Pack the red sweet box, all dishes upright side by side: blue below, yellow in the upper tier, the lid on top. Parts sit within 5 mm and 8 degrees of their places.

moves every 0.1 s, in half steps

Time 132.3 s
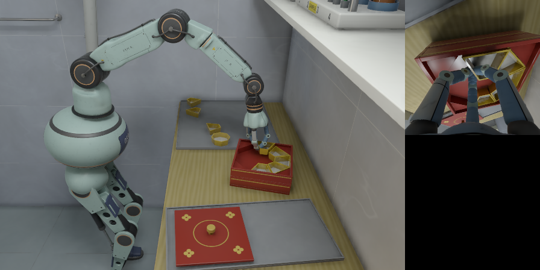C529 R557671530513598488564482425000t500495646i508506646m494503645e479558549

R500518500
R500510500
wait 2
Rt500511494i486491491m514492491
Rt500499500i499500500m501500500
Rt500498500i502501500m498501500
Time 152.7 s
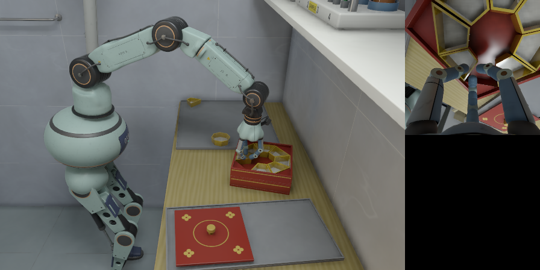C529 R544666513496600509519510402017t500483647i514509647m486509646e476561533

R477438559500458502500
R468462586500442502500
R461488604500428500500
R458502612500420500500
R458502614500420500500
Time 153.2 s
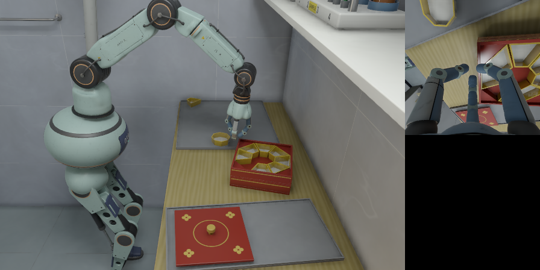C529 R534660538492600504573509433017t500484646i514509647m486509646e471546547

R458502614500422500500
R458502610500422500500
R458504612500420500500
R458504614500422502500
R458502612502422502500
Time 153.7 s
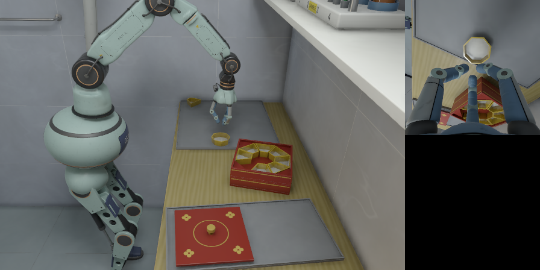C529 R523660569491600497600509500017t500483647i514509647m486509646e465538564

R458502610502422500500
R458504610500422500500
R458504612500422500500
R458502612502424502500
R458502610502424502500
